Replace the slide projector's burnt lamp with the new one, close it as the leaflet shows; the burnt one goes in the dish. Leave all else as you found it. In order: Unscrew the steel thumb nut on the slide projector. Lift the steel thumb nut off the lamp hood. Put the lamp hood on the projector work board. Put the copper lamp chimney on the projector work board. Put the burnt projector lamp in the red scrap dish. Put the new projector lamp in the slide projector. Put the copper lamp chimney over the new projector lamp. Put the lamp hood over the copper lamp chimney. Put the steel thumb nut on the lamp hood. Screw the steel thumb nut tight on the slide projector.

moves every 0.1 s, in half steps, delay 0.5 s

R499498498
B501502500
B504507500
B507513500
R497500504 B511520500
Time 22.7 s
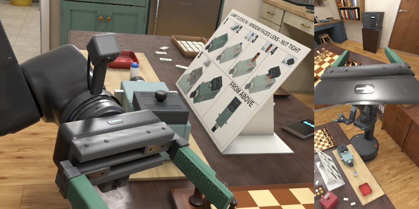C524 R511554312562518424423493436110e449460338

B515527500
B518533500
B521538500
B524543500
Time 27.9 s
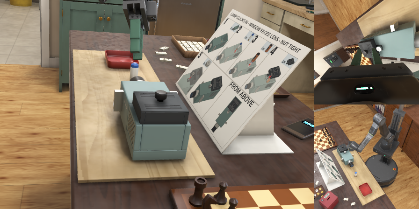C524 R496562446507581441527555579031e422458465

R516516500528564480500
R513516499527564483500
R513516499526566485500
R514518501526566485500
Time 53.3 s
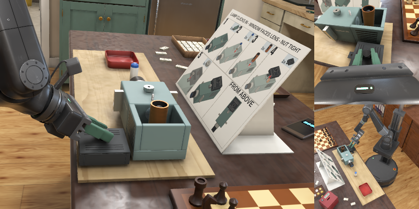C524 R485597419572557540549501413025e430470402

hold
R498474501
R499448503
R503426505
R513418507500500500510
R538430515
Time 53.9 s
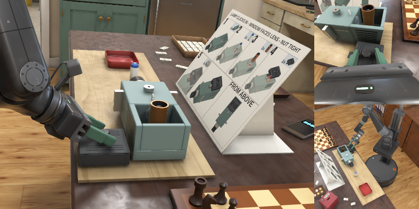C524 R485597419572557540549501413050e431470402

R566452528
R580474533
R580486533
R566492528
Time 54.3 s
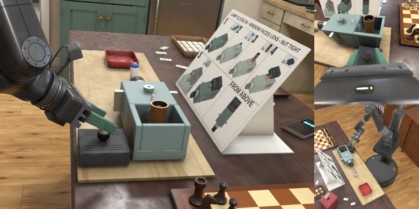C524 R486585419572557540549501413050e420459411

R548494521499500498500
R525496512
hold
hold
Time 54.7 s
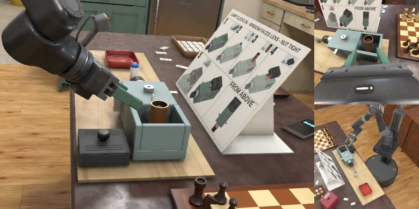C524 R500576425571557541549501413060e422458420

hold
hold
hold
hold
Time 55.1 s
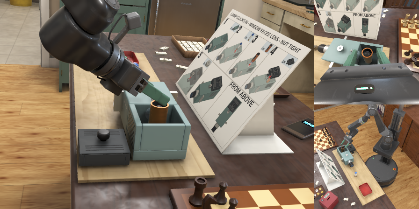C524 R510575428572557541549500413060e425459422

R499498498
hold
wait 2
R503512505
R507526508
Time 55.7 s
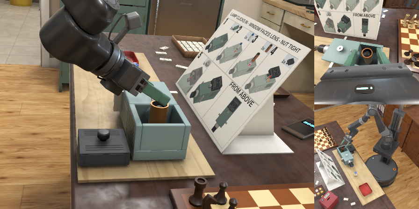C524 R509575428572557540549500413060e425459422

R509530509
R509530509
R509528509
R508526507
R504514503
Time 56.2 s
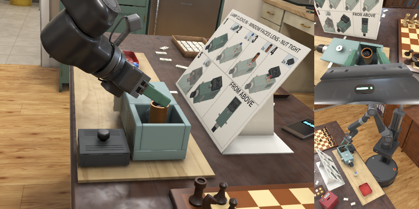C524 R510578428572557540549500413060e427461421

hold
hold
R498498501500498500468
hold
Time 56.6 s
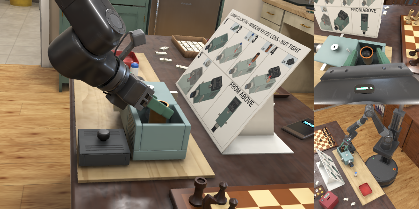C524 R513584430572557540549500413060e433465420

hold
hold
hold
hold
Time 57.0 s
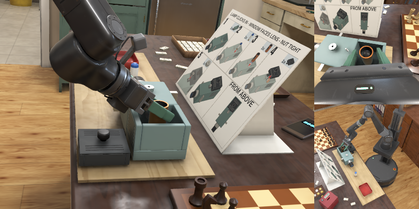C524 R513585430571557541550500413060e434465419

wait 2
R498472501
R498442501
R496416502
R495408503
R476416511
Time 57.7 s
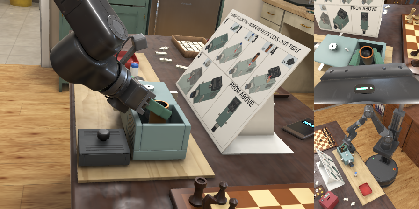C524 R513585430571557541550500413037e434466419

R453436522
R432464533
R417488539
R410500543
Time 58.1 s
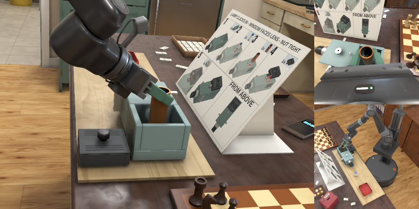C524 R513572430571557541550500413037e422457425

R410504543
R417518539
R430532534
R450546525
